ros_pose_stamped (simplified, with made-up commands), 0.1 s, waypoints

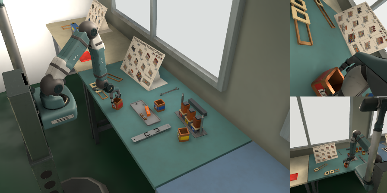R 465 164 907, 10 -15 -98, 82 57 0, 47, tips 15 4 125, 15 89 125, 6 44 71. Base. Camera -70 -1201 1994, 39 71 -59, 87 -49 -1
pose: {position: {x: 0.4651, y: 0.1636, z: 0.9073}, orientation: {x: 0.463, y: 0.882, z: -0.041, w: 0.079}}
gripper: {position: 0.0472}
thumb: {thumb_x: 0.0153, thumb_y: 0.0042, thumb_z: 0.1245}
index: {index_x: 0.0152, index_y: 0.0887, index_z: 0.1253}
middle: {middle_x: 0.0065, middle_y: 0.0440, middle_z: 0.0707}
base: {forward: 0.0000, left: 0.0000, turn_left: 0.000}

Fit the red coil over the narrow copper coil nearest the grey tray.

pose: {position: {x: 0.4650, y: 0.1617, z: 0.9077}, orientation: {x: 0.514, y: 0.856, z: -0.026, w: 0.042}}
gripper: {position: 0.0465}
thumb: {thumb_x: 0.0153, thumb_y: 0.0048, thumb_z: 0.1246}
index: {index_x: 0.0154, index_y: 0.0886, index_z: 0.1253}
middle: {middle_x: 0.0065, middle_y: 0.0436, middle_z: 0.0725}
base: {forward: 0.0008, left: 0.0000, turn_left: 0.000}
